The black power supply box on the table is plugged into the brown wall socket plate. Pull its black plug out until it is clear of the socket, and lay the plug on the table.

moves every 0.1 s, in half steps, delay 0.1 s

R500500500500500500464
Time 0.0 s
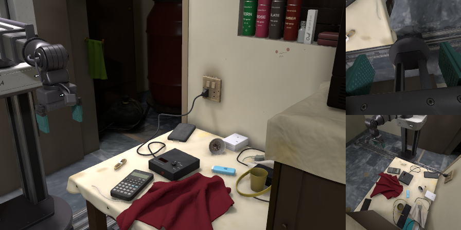C522 R423601472500600500432500427094e406552490

R513500515500494497500
R535500539500484492500
R557500562501476487500
R570498577501470484500
R579498585501468482500
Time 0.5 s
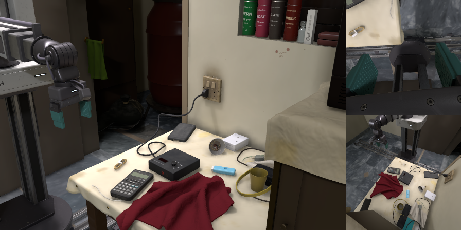C522 R434601483508600501445505417075e411552500

R578496587502466480500
R579496588502466480500
R579494588502466480500
R579492588502466480500
R578492587501466482500
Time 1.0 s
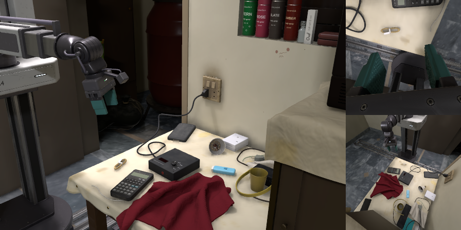C522 R455599506523597506474512404058e422552516

R579490588501466482500
R579490588502466480500
R579490588504466481500
R578490587504466481500
R579488588502466480500
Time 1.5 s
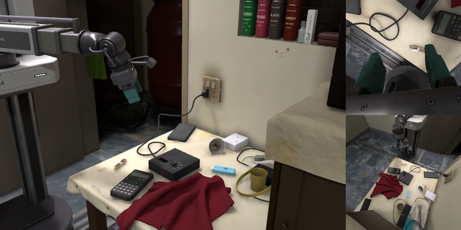C522 R475597529535592516506515401058e435552530

R578486590501466482500
R578486590501466482500
R578486590502466480500
R578486590502466480500
R579484591502464480500
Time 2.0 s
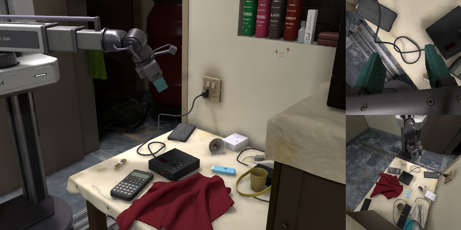C522 R495594552543586528538511408058e450552544

R576484588501466482500
R578484590501466482500
R578484590502466480500
R575486587504466481500
R566488576504470484500
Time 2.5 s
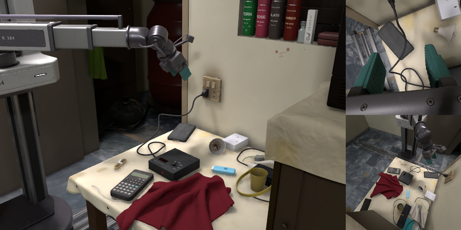C522 R515590575545578543565504424058e468552557

R550490558501478487500
R529492533500486492500
R512496514501494496500
hold
hold
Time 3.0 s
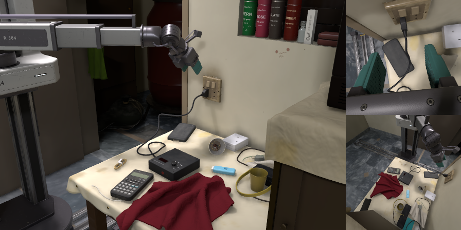C522 R522589584545575548574500432058e475552561

hold
R500504500
R500514500e500514500
R500528500e500528500
R500542500e501538501
R500554500e503546503
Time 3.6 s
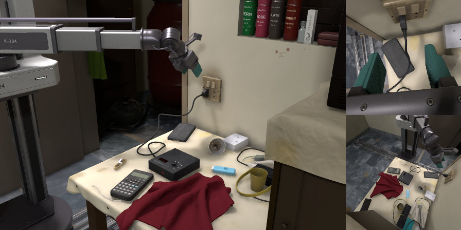C522 R522594584545575548574500432058e475557561

R500560500e504548504
R500558500e504546504
R500556500e503546503
R500552500e503546500
R501554499e501546499
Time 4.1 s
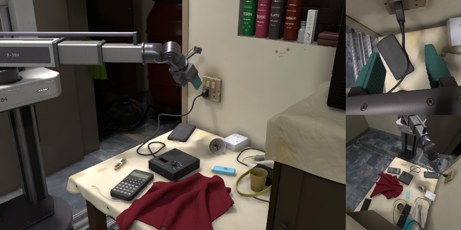C522 R522607584544576547574500432058e476570562

R501554499e503544500
R500554500e501544501
R499554501e501544501
R500550500e500546500
R500542500e497546497
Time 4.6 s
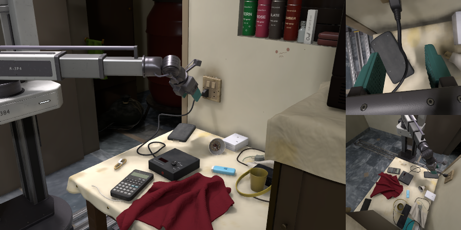C522 R522619584544576548574500432058e476582562

R500528500e497530497
hold
R500498500
hold
hold
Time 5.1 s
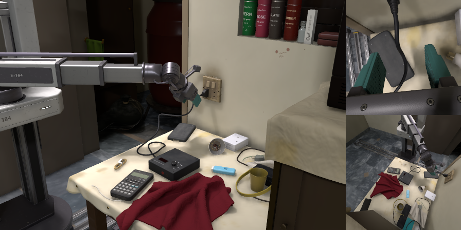C522 R522623584545575548574500432058e475586561

R519496521501500499478
R538492541504500496500
R548490554507500496500
R547490555507500496500
R540492545504500496500
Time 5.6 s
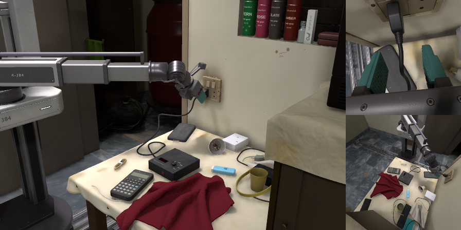C522 R532621595547571552574500432038e483586568

R531494534
R522496523501500499500
R516498518
R509500511
hold
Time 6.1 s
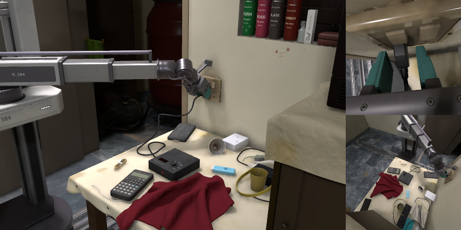C522 R537620600548571552574500432036e488586574

hold
hold
R500500500500500500464
hold
hold
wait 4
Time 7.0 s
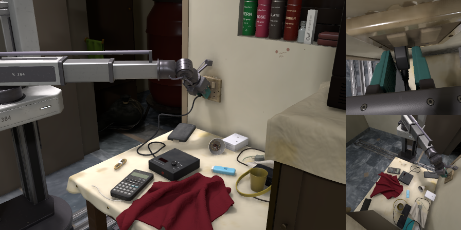C522 R537620600548571552574500432015e488586574

hold
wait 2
R498500496
R493500490
R485500483
R478500477
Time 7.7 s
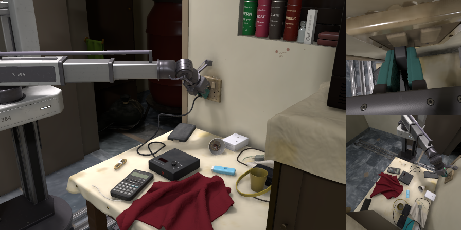C522 R537620600548570552574500432014e488586573

R471500470
R468502464
R473502464500506500500
R479502461500516500500
R486502454500524503500
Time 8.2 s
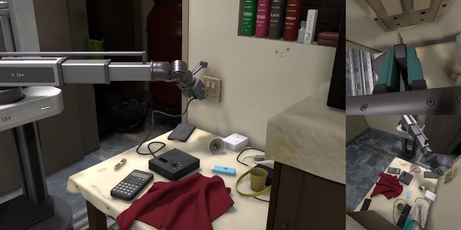C522 R530621591550570551571500430014e480586566

R493504446499530504500
R500504442499534504500
R504504440499538504500
R507504440499538504500
R508504439499536504500
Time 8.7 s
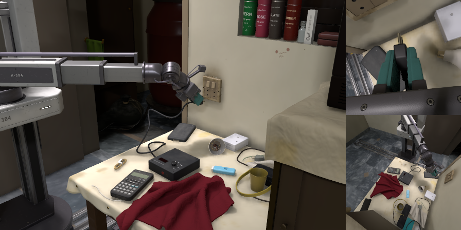C522 R529621577560572534548502412014e475586561

R508502439499536501500
R508502442499536501500
R508504442499536504500
R509504440499536504500
R509504440499536504500
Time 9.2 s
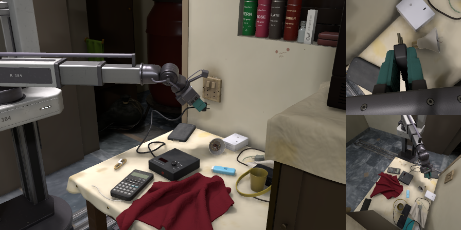C522 R531622561565574513517503401014e475586556

R509504440499538504500
R509504440499538504500
R508504442499536504500
R509504440499536504500
R511502442499536504500
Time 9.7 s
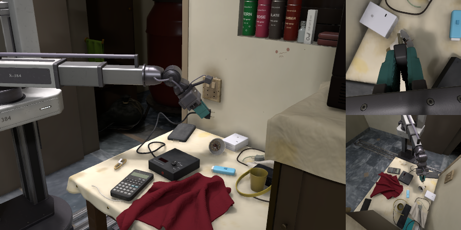C522 R534624545564577491483502401014e478586552

R509502440499536504500
R508502442500536503500
R508504447499534501500
R507504460499526501500
R503502473499516501500
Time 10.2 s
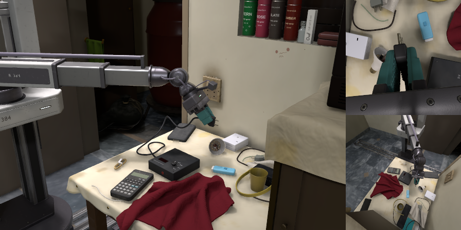C522 R536624531556578472453501412014e485586547

R501500487499508501500
hold
hold
hold
R500502500
R500512500e500512500
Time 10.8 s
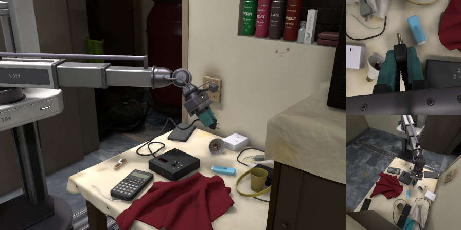C522 R536624528553578468449500414014e486586547

R500526500e499526499
R500540500e501538499
R500552500e503544497
R500560500e506546497
R500558500e504546496
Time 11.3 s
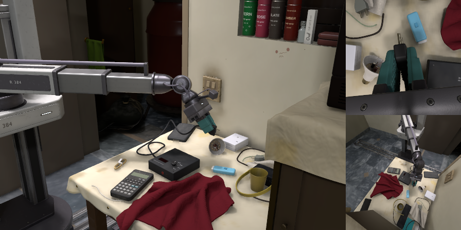C522 R537633528553579469449500414014e486596547

R500556500e501546499
R500556500e501546499
R500554500e500546500
R500556500e501546499
R500552500e500544500
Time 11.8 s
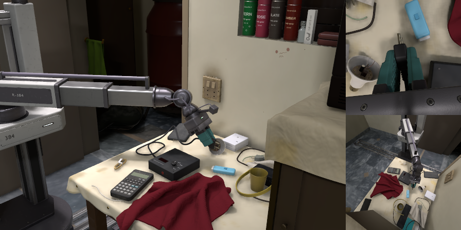C522 R537646528552580469449500414014e486609547

R500554500e500544500
R500552500e500546500
R500546500e497546500
R500534500e494538503
hold
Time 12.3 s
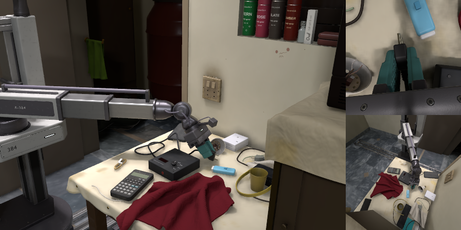C522 R537658528553579469449500414014e486621547

hold
hold
hold
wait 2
R500502500
R500504500
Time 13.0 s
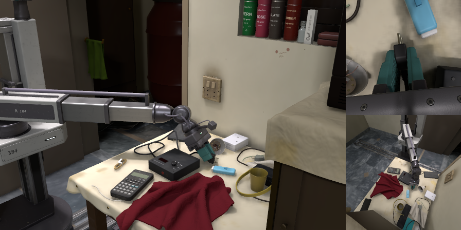C522 R537659528553578468449500414014e486621547

R500506500
R499506501
R499506501
R500508500
R500510500
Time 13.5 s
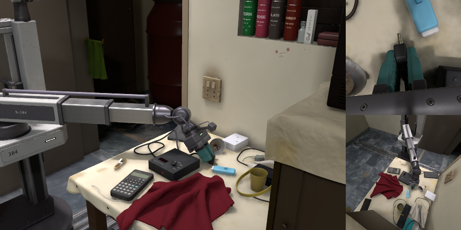C522 R536661528554578468449500414014e486623547

R500500500e500498500
hold
hold
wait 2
R500500500500500500528
hold
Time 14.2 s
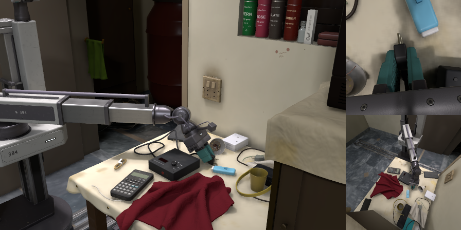C522 R536661528553578468449500414014e486622547

hold
hold
hold
hold
hold
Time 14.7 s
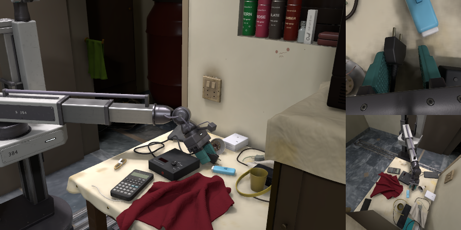C522 R536661528553578468449500414042e486622547

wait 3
R500498500
R500490500e500490500
R500476500e500476500
R500460500e500462500
R500446500e496454502
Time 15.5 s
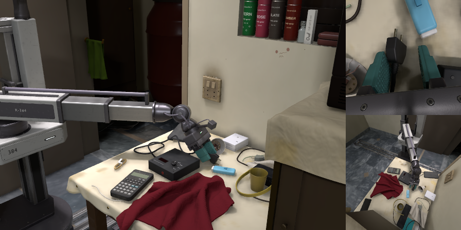C522 R536656528553578468449500414042e486618547

R500440500e494454503
R500442500e496454502
R500446500e500454500
R500446500e500454500
R500446500e500454500
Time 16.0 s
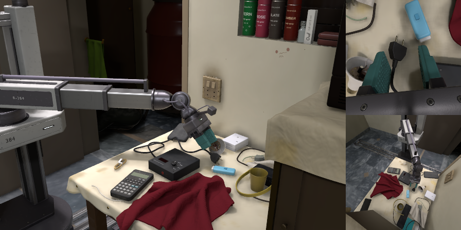C522 R536643528554577468449500414042e485605547

R500446500e500456500
R500452500e501454499
R500464500e506460497
R501480499e504478498
hold
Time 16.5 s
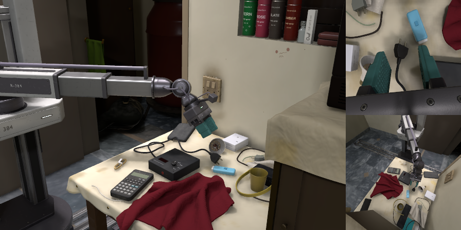C522 R536633528553578468449500414042e486595547

R500502500
hold
hold
hold
hold
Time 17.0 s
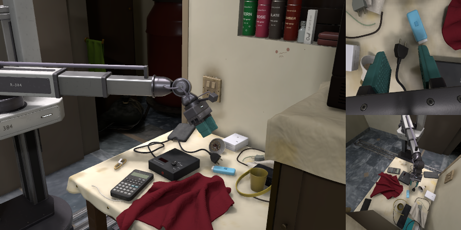C522 R536633528553579468449500414042e486595547

hold
hold
hold
hold
hold
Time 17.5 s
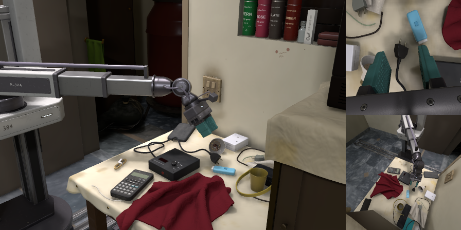C522 R536633528553579468449500414042e486595547

done
